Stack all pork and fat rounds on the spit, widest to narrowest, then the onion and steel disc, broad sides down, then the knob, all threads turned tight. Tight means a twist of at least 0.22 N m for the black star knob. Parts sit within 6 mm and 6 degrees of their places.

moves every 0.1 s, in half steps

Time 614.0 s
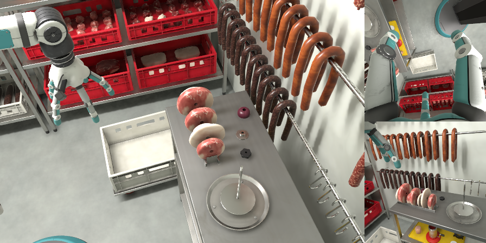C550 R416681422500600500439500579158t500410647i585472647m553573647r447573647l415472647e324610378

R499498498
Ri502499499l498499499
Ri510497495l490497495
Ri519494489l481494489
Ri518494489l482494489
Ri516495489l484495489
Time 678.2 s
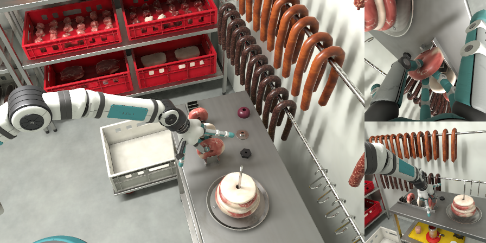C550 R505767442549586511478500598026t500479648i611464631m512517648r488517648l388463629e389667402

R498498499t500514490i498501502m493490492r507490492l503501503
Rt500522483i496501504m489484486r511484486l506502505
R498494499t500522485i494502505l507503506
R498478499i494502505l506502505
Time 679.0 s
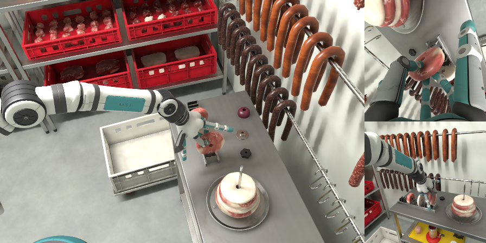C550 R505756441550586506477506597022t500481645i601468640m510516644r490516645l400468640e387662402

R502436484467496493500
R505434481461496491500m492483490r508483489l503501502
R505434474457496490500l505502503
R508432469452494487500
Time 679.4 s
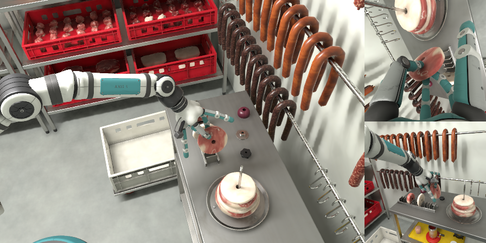C550 R507743436556581483475536590022t500481645i600468640m510516644r490516645l404469642e384659405

R510432463448494486500
R513434462448494486500m492483490r507482489l502501501
R514440458445494487500
R517446455446492485500m493483490l502501501
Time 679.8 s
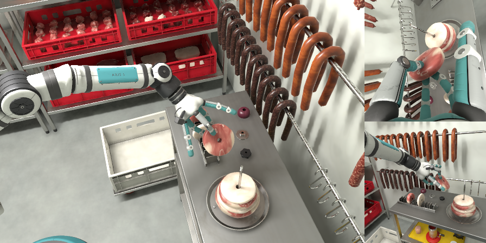C550 R510729427564564457476570567021t500481645i600468640m510516644r490516645l407470644e383659408

R519450453448492486500
R520456450450492486500
R523464446452492485500r506482489l502500501
R526476443455492483500
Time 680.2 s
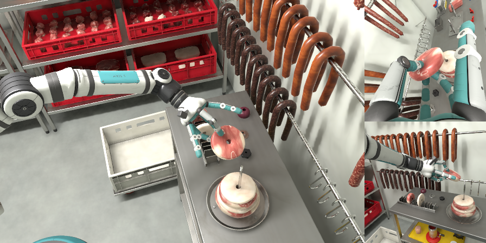C550 R516720415573538443481591537021t500481645i600468640m510516644r490516645l408470644e384660408

R527488441459492484500
R529500441462492486500
R527510445469492485500
R522520458478494488500
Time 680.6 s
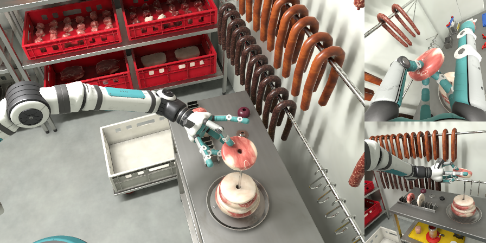C550 R522721404579516441489599511021t500481645i600468640m510515644r490515645l409470645e388665405

R514522471486496492500m494483490r506482489
R506512487491498495500
R499504496
R496496499
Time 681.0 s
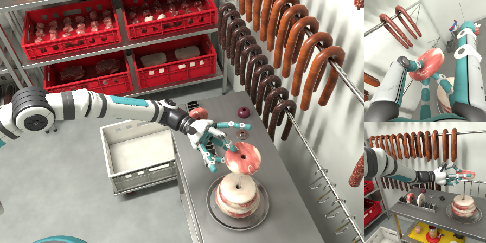C550 R524724401580511441491599506021t500481645i600468640m510515644r490515645l409470645e390669404

hold
Rt500523485m495482490r505481489
hold
R498498499
R501506498
R503516497
